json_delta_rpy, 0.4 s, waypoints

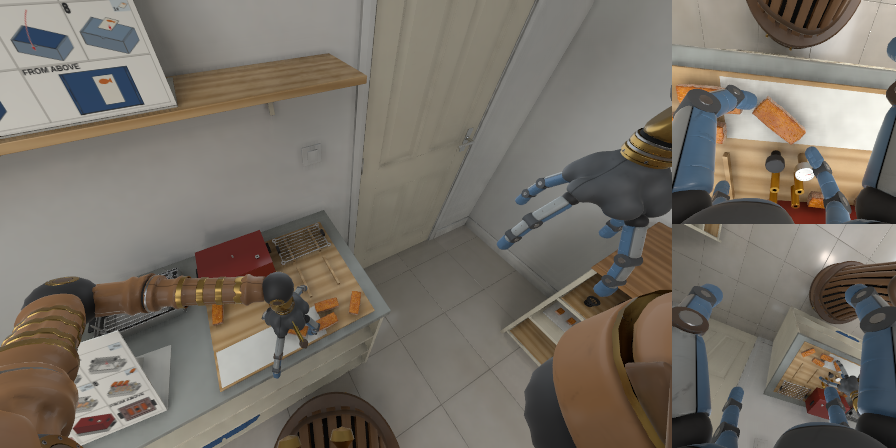R 355 -481 529, 0 0 -100, 0 100 0, 195, tips 0 -110 179, 109 0 179, 0 109 179, -109 0 179. L 414 97 55, 0 0 -100, -95 32 0, 195, tips 0 142 158, 60 0 179, 0 -139 161, -60 0 179. Base. Camera 112 -12 906, 66 -8 -75, -12 -99 0

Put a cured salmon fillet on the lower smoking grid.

{"right": {"position": {"x": 0.0, "y": 0.1, "z": 0.1}}, "left": {"position": {"x": -0.5, "y": -0.2, "z": -25.9}, "thumb": {"thumb_x": 0.0, "thumb_y": 0.0, "thumb_z": 0.5}, "index": {"index_x": -0.4, "index_y": 0.0, "index_z": -0.1}, "middle": {"middle_x": 0.0, "middle_y": -1.0, "middle_z": -0.9}, "ring": {"ring_x": -0.5, "ring_y": 0.0, "ring_z": 0.8}}, "base": {"forward": 0.1, "left": -0.1, "turn_left": 0.0}}
